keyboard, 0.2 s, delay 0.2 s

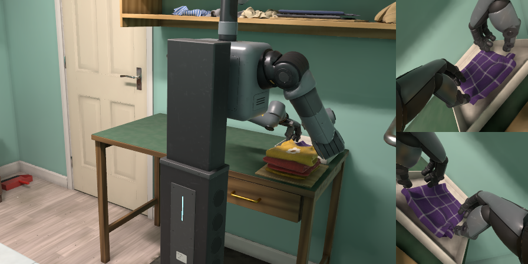R 594 574 1732, 12 98 18, 37 -21 90, 31, tips 17 23 124, 26 71 125, 6 71 125, -15 71 121. L 475 577 1808, 11 98 18, -76 20 -62, 32, tips 17 -23 124, 26 -71 125, 6 -71 124, -15 -71 121. Base. Camera 637, 1 29 96, 100 -3 0

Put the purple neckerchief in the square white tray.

R> d2 r8 s1 L> a2 r8 w1
